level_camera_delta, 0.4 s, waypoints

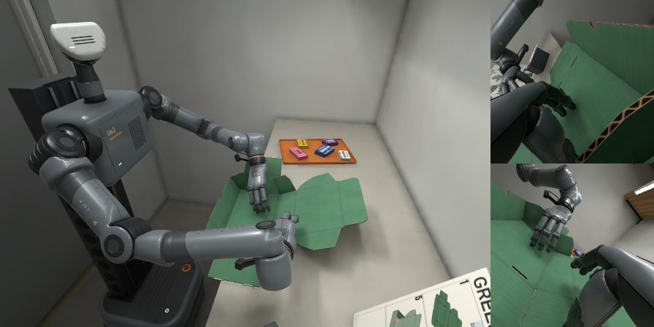R 97 584 509, 25 86 44, 17 -49 86, 96, tips 16 -21 118, 29 106 124, 6 107 125, -18 107 121. L 46 614 714, 33 93 -14, 25 5 97, 82, tips 15 4 123, 28 -94 125, 6 -95 125, -17 -95 121. Base. Camera 1483, -1 53 85, 100 3 0

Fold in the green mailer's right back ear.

R485458540501499500499t502514505i500500500m500500500r500499500 L500518502500500502485t507491502i500499500m500499500r500500500 B500500500
